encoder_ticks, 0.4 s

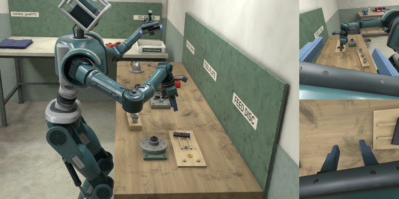R joints 70 43 -67 108 -114 93 52, 497 -170 106, 29 4 -96, 13 -99 0, 44. L joints 48 54 -4 91 -37 90 -61, 412 270 399, -2 -100 -7, -96 4 -28, 110. Torso joints 386. Base. Camera 215 -1731 758, 9 93 -36, 100 -9 4
2850,2535,1290,3280,747,3106,2639,44,2600,2667,2000,3088,1623,3075,1357,110,386,0,0,2048

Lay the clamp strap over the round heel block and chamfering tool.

2798,2668,1314,3246,735,3052,2637,44,2600,2667,2000,3088,1623,3074,1358,110,386,0,0,2048
